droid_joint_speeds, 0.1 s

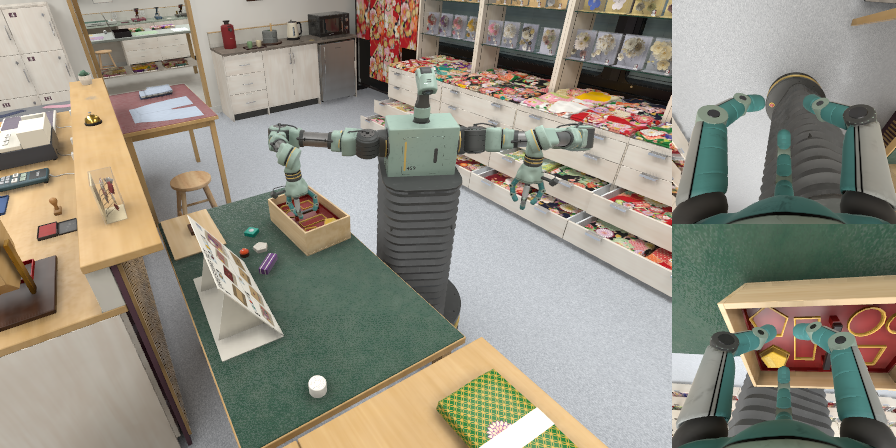R joints 77 104 -69 124 -115 112 -16, 260 -486 143, 2 9 -100, -100 0 -2, 49, tips 0 -19 146, 18 10 147, -50 29 146. L joints 108 72 -86 132 -117 127 -11, 330 330 200, 0 1 -100, 89 -46 0, 50, tips 0 33 146, 28 -17 147, -29 -16 146. Torso joints 303. Base. Camera 1620 -316 972, -84 -2 -55, 0 100 -4

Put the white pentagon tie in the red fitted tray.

[-0.28, -0.09, 0.17, -0.79, -0.20, 0.07, -0.71, 0.66, 0.000, 0.000, 0.000, 0.000, 0.000, 0.000, 0.000, 0.000, 0.000, 0.00, 0.00, 0.00, 0.00, 0.00, 0.00, 0.00, 0.65, 0.000, 0.000, 0.000, 0.000, 0.000, 0.000, 0.000, 0.000, 0.000, 0.000, 0.000, 0.000, 0.00]
